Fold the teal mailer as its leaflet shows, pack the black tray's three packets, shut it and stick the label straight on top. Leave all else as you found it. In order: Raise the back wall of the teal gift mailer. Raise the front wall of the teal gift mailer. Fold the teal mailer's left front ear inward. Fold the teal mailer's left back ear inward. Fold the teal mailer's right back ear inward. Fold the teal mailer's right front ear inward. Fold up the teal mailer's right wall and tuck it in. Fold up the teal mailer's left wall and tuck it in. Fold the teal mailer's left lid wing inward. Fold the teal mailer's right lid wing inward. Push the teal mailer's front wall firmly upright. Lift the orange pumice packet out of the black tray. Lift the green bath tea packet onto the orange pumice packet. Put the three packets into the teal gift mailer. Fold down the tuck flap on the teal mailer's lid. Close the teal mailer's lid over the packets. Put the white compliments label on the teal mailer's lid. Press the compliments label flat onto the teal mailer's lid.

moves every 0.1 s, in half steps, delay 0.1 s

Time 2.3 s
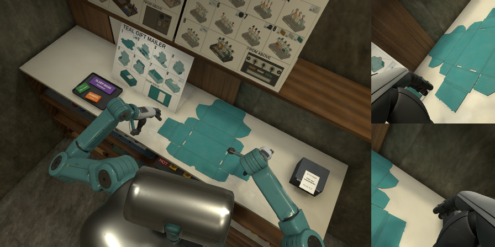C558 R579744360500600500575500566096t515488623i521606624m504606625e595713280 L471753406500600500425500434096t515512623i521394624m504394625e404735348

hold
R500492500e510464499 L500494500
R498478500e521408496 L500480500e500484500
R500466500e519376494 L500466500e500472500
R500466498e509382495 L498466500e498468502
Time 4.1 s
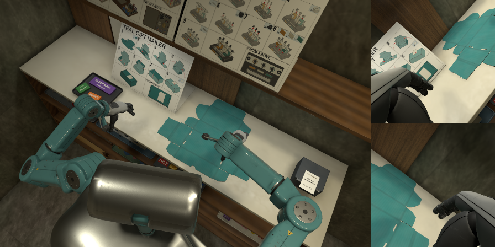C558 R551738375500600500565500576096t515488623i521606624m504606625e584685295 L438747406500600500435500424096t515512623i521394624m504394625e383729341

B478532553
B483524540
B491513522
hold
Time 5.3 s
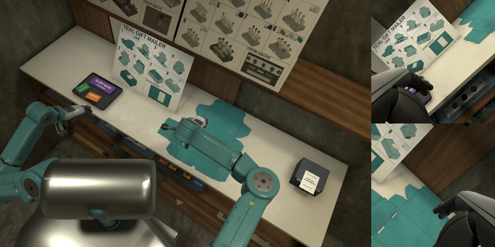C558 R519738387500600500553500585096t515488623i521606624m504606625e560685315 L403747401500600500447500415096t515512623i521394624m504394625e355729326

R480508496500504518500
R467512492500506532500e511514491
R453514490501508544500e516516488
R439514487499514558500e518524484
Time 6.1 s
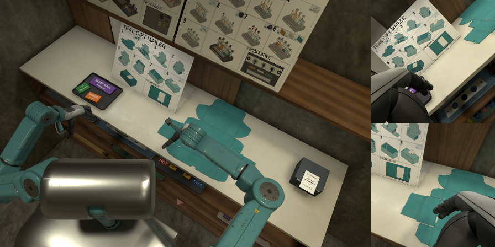C558 R496739382436576503553542574096t515488623i521606624m504606625e565693311 L403747401500600500447500415096t515512623i521394624m504394625e355729326

R432432482476542614500e527550459
R449412486468546621500e526552455
R475396493461548628500e524554450
R506388501452548635500e521556444
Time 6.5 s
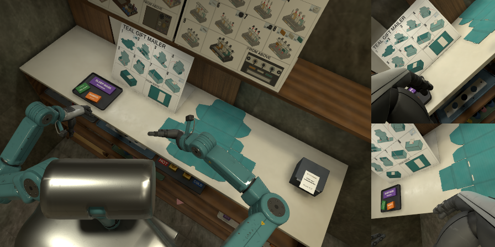C558 R481721380403507523518586549096t515488623i521606624m504606625e570703303 L403747401500600500447500415096t515512623i521394624m504394625e355729326

R539390507445546641500e517556440
R573400511441544644500e515556437
R603420512438542646500
R627448513438538648500
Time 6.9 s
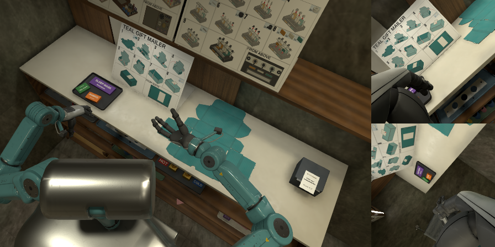C558 R493697383448442563439576520096t515488623i521606624m504606625e574714291 L403747401500600500447500415096t515512623i521394624m504394625e355729326

R642480509440536648500
R649516502442536646500e496550431
R648548491445536644500e496542433
R639578480449536639500e494538433
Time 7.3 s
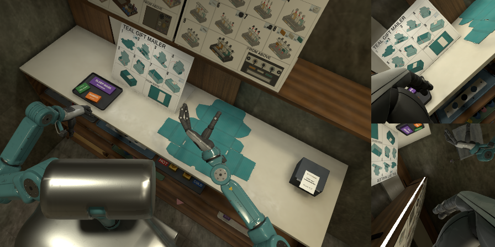C558 R526695385527465589404493526096t515488623i521606624m504606625e575724277 L403747401500600500447500415096t515512623i521394624m504394625e355729326

R625602466454538632500e492532435
R606614452457542622500e491526439
R588620440461544612500e493520443
R569620432464544600500e494516447
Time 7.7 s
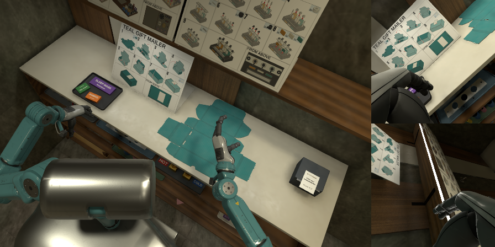C558 R552719376553535577454435561096t515488623i521606624m504606625e574730263 L403747401500600500447500415096t515512623i521394624m504394625e355729326

R551612427468544587500e494512453
R533602423469542575500e493510457
R521588426472540563500e494506463
R514574431476536552500e496504469
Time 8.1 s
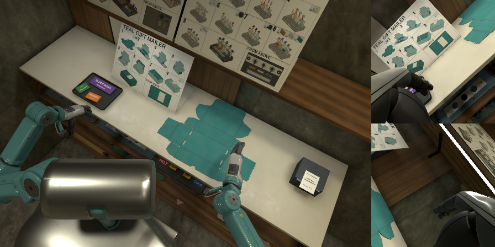C558 R561744360536579550516442580096t515488623i521606624m504606625e573733253 L403747401500600500447500415096t515512623i521394624m504394625e355729326

R509560441479532542500e495502475
R504546450482524530500e496502481
R501532462487518521500e498500486
R499520478493512511500
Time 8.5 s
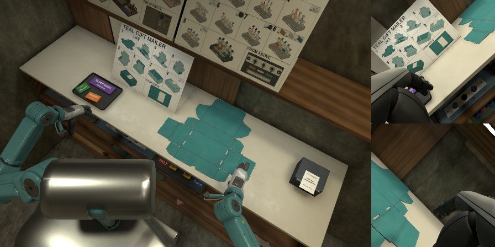C558 R562756347521592532546462580096t515488623i521606624m504606625e572733247 L403747401500600500447500415096t515512623i521394624m504394625e355729326

R501506492
R500500498498500502500
R500500500
R500500500500500500500
